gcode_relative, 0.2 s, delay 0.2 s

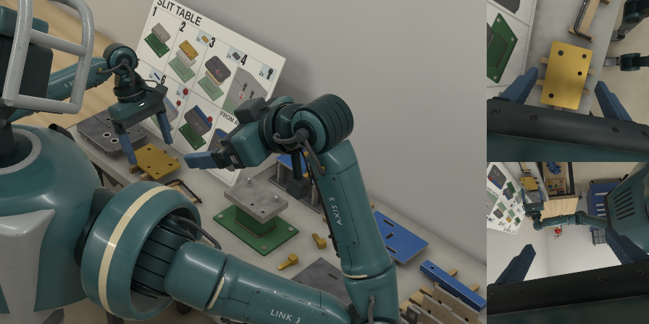R 250 -204 406, 16 83 -53, -99 13 -10, 110. L 534 165 53, -8 -35 -93, -97 24 -1, 90. Base. Camera -498 -694 1070, 67 40 -62, 52 -86 0

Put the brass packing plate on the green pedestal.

T2 G91 G1 X1.0 Y-2.4 Z-11.3 A0.0 B0.0 C-0.5 S90.0
